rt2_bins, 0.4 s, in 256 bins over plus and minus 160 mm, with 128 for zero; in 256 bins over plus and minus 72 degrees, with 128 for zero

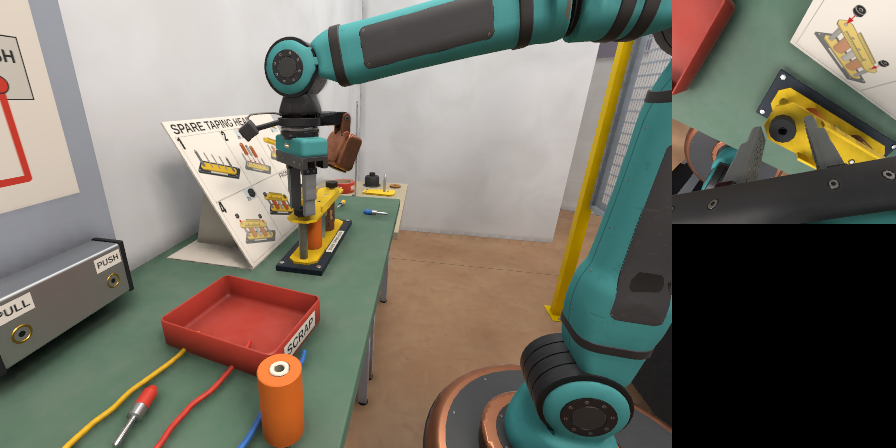R 559 -11 123, 0 1 -100, 68 -73 -1, 46. Camera 377 552 303, 19 -92 -35, -98 -21 0

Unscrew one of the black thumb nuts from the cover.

0 128 128 127 128 128 128 149
